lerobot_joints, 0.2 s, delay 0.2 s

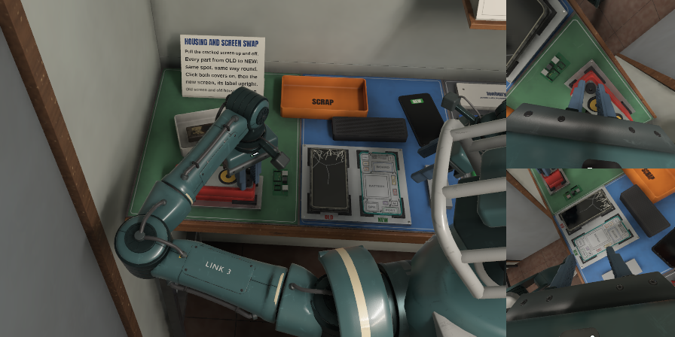R joints 123 44 -101 134 -84 52 35, 349 -29 136, 30 51 -81, 86 -51 -1, 57. L joints 93 64 -81 110 95 -101 -111, 421 302 69, 1 0 -100, -38 92 0, 21. Torso joints 283. Base. Camera -308 417 1010, 62 -11 -77, -17 -98 0
{"right_j1.pos": 123.2, "right_j2.pos": 44.3, "right_j3.pos": -101.1, "right_j4.pos": 134.3, "right_j5.pos": -83.9, "right_j6.pos": 51.7, "right_j7.pos": 35.0, "right_grip.pos": 52, "left_j1.pos": 93.5, "left_j2.pos": 64.3, "left_j3.pos": -81.1, "left_j4.pos": 109.9, "left_j5.pos": 95.3, "left_j6.pos": -100.7, "left_j7.pos": -111.4, "left_grip.pos": 19, "t1.pos": 283.2, "forward.pos": 0.0, "left.pos": 0.0, "turn_left.pos": 0.0}

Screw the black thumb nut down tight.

{"right_j1.pos": 123.2, "right_j2.pos": 44.2, "right_j3.pos": -101.1, "right_j4.pos": 134.3, "right_j5.pos": -83.8, "right_j6.pos": 51.7, "right_j7.pos": 35.0, "right_grip.pos": 52, "left_j1.pos": 94.5, "left_j2.pos": 64.5, "left_j3.pos": -82.2, "left_j4.pos": 110.0, "left_j5.pos": 95.6, "left_j6.pos": -100.1, "left_j7.pos": -59.8, "left_grip.pos": 19, "t1.pos": 282.9, "forward.pos": 0.0, "left.pos": 0.0, "turn_left.pos": 0.0}
